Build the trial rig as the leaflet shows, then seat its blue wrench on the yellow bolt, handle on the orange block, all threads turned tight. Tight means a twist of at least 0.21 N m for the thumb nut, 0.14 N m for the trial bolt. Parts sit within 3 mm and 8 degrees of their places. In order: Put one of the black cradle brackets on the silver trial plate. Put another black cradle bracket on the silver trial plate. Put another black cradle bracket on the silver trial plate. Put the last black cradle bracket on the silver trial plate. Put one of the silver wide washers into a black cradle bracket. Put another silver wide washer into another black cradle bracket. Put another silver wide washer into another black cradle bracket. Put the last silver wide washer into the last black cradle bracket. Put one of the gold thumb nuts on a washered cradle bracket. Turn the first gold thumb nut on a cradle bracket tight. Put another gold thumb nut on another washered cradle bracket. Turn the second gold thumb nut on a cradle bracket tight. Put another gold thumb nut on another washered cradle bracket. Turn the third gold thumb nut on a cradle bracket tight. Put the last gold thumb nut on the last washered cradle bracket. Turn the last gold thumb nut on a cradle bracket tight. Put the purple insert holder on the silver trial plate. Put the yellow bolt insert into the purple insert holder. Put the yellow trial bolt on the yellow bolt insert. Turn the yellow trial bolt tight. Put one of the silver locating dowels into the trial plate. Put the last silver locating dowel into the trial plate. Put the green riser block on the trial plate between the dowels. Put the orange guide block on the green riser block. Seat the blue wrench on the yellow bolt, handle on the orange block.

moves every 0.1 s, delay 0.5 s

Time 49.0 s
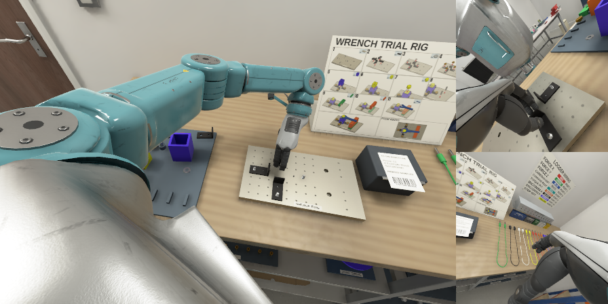C550 R638543255500600501577500564096t515488623i521606624m504606625e603501167 L539619343499600491533509594017t515469624i521437625m504437625e488557345 E550550

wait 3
L500490501
L500481500
L500479500
L500483500
L501489500
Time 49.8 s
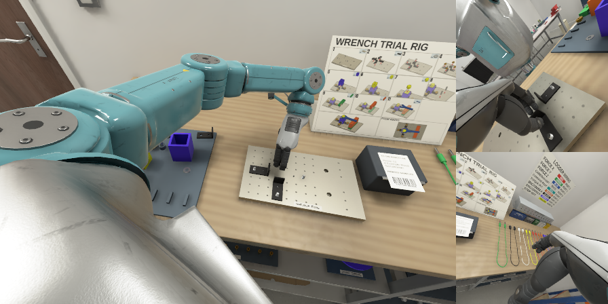C550 R638543255500600501577500564096t515488623i521606624m504606625e603501167 L539619343499600491533509594017t515469624i521437625m504437625e488557345 E550550

hold
hold
hold
Lt499501501i500498501m500501499
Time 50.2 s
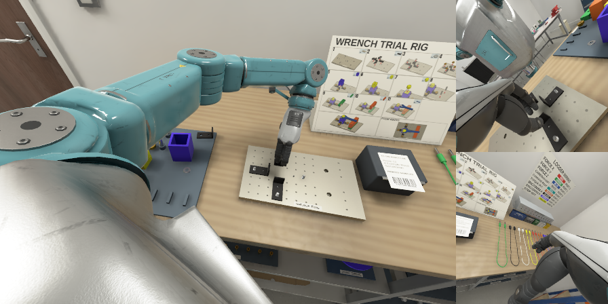C550 R638543255500600501577500564096t515488623i521606624m504606625e603501167 L539612343499600491533509594017t515469624i521437625m504437625e487554346 E550550

Lt499510502i499487503m501508494
Lt499525502i497472502m501518476
Lt500536499i495464498m502517462
Lt501533497i496471496m501511462
Lm501501475
Li499494498m501500487
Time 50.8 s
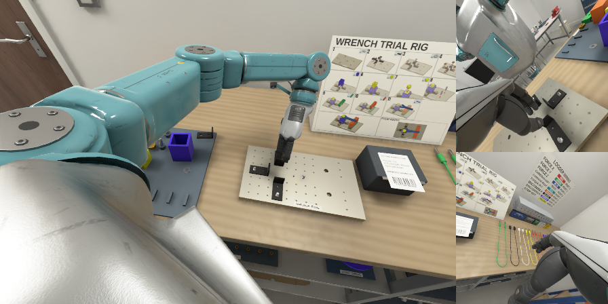C550 R638543255500600501577500564096t515488623i521606624m504606625e603501167 L539610343499600491533509594018t515470625i521436626m504438625e487553346 E550550

hold
hold
L499489501501498500500t499495501i499504501m500500499e495491503
L497477502501495500500t500490501i500509501e489486506
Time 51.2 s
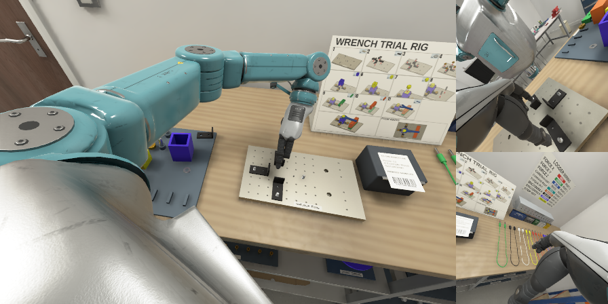C550 R638543255500600501577500564096t515488623i521606624m504606625e603501167 L539610343499600491533509594065t515507624i516398625m506457583e487553346 E550550

L491474505500486500500t500487501i500512500e475487509
L485480508500476500500t500489499i500507499
L482488511501470500500t500489493
L481496511501467500500t500488486i500505490
